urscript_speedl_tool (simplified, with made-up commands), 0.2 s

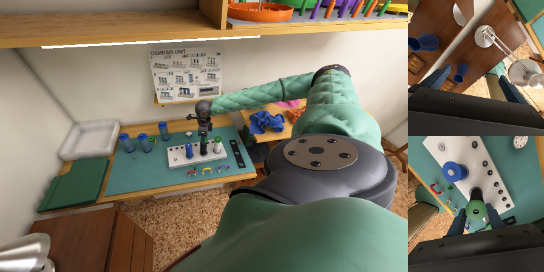R 1 652 597, 0 100 -1, 13 1 99, 45. L -643 321 -114, 0 100 0, 73 0 68, 110. Base. Head -43 46. Camera 835, 0 73 69, 100 0 0

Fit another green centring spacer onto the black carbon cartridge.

right: speedl(in_tool([0.003, 0.002, 0.015, 0.00, 0.00, 0.00]), a=5)
right: rq_move(164)
left: speedl(in_tool([0.000, -0.002, 0.001, 0.00, 0.00, 0.00]), a=5)
left: rq_move(0)
set_base([0.000, 0.000, 0.00])
set_head([0.00, 0.00])
